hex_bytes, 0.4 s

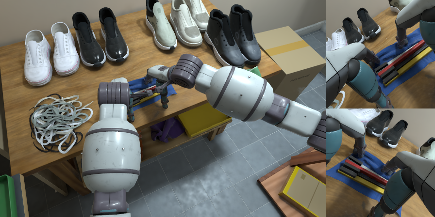R -19 715 563, -10 100 -1, -52 -5 85, 119, tips 22 -14 152, 29 128 154, 6 130 155. L -133 716 508, 7 100 6, 33 4 -94, 119, tips 21 14 152, 30 -130 153, 6 -131 154. Base. Camera 1495, 1 83 56, 100 -1 0

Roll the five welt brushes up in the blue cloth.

80F80B7428008008002377F18A781A80077280C7FE7928028107FD7518008008001D67FE78680C8018AA8098038727FD800800800
